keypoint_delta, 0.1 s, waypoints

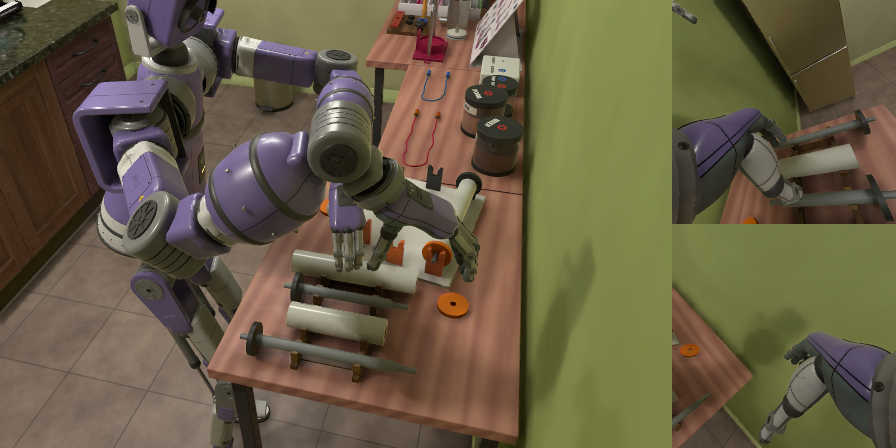R 106 528 562, 0 100 0, 100 0 3, 96, tips 15 -12 123, 21 106 124, 4 106 125, -13 107 122. L 4 756 839, 0 100 0, -9 0 100, 69, tips 15 -5 124, 21 -89 126, 4 -89 125, -12 -90 122. Base. Camera 954, 0 64 77, 100 1 0

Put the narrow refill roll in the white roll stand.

R500500500 L493536482516501504486501495t500500500i500499500m500500500r500500500 B500500500
